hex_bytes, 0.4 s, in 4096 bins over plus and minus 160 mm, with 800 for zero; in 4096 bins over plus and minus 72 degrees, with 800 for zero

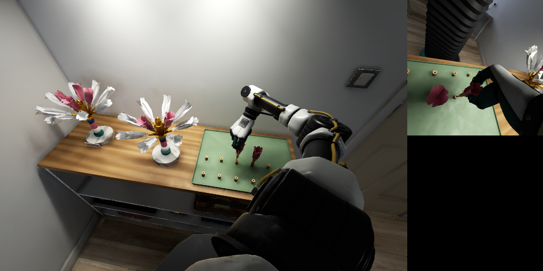R 169 598 513, 0 100 -1, -69 0 -73, 19, tips 15 30 124, 23 63 126, 6 64 124, -10 40 59, -21 40 53. Base. Head -46 46. Camera 1552, 0 72 69, 100 0 0

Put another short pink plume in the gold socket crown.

64F96C4FF7A189092AF6180680C7FD7FE7F28008008008007F580E7F27FD8077F2800800800800800
